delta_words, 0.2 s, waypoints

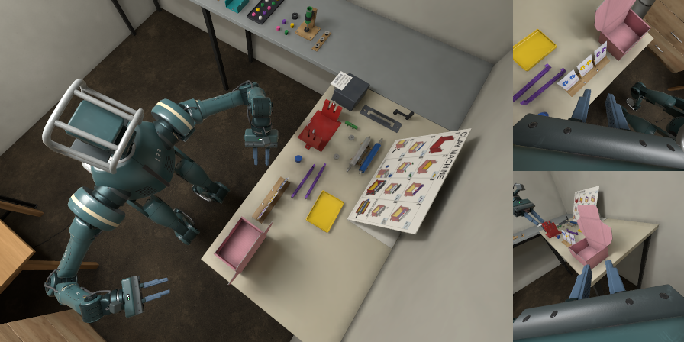R -353 933 -60, 91 30 28, 29 -1 -96, 26. L -36 914 363, -4 84 -54, -100 -1 5, 28. Base. Camera 1949, -6 94 33, 100 6 0

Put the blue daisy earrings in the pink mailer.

R right 23 down 2 away 4 tipnear 2 ccw 8 L right 12 down 11 near 2 tipaway 4 cw 7 tipleft 1 B500500500
